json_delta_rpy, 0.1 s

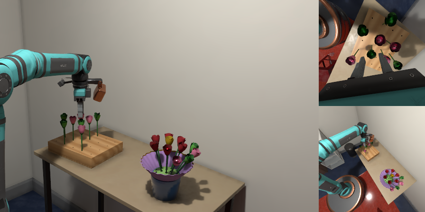R 663 74 200, 0 0 -100, 87 50 0, 39. Base. Camera -539 -761 735, 88 34 -32, 38 -93 6

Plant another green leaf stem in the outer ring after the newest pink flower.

{"arm": {"position": {"x": 0.1, "y": -0.2, "z": -4.6}}}
